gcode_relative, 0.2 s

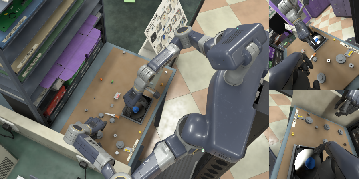R 381 16 924, -11 -14 -98, 42 89 -17, 96, tips 16 -11 123, 21 97 126, 7 101 126, -10 40 66, -21 39 59. L 468 245 985, 0 0 -100, 18 98 0, 21, tips 17 -21 107, 17 -72 108, 6 -44 74, -10 -41 66, -22 -39 59. Base. Camera 129 655 2359, 18 -45 -88, -90 -43 3

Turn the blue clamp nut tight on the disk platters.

T1 G91 G1 X-0.4 Y-1.0 Z-0.6 A5.1 B-4.2 C4.1 S72.8
T1 M100 (thumb) -0.6 13.1 0.6
T1 M100 (index) -1.9 -17.3 2.2
T1 M100 (middle) -0.7 -14.3 1.1
T2 G91 G1 X0.6 Y0.3 Z-0.4 A0.0 B0.0 C0.0 S21.3
